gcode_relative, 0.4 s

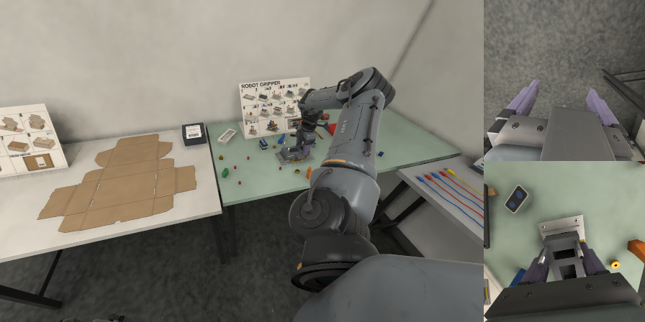R -60 -823 844, 0 0 -100, -34 94 0, 58. L 487 -49 775, 0 0 -100, 0 -100 0, 94. Base. Head -84 44. Camera 169 -82 1447, 8 -72 -69, -99 -10 0

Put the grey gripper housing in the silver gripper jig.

T1 G91 G1 X0.6 Y-0.5 Z-7.8 A0.0 B0.0 C0.0 S48.6
